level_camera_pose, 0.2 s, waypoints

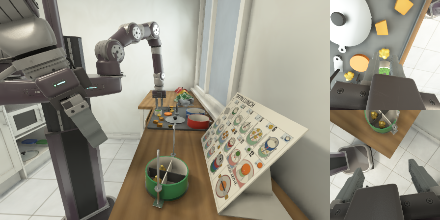R -154 129 277, 28 93 23, 64 0 -77, 94. L -38 300 1025, 0 100 -1, -100 0 -1, 24. Base. Camera 1250, 0 30 95, 100 -1 0
R462532319528593523564500423094 L491575506500600499400500499024 B500500500

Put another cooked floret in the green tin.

L490575512500600501400500496024
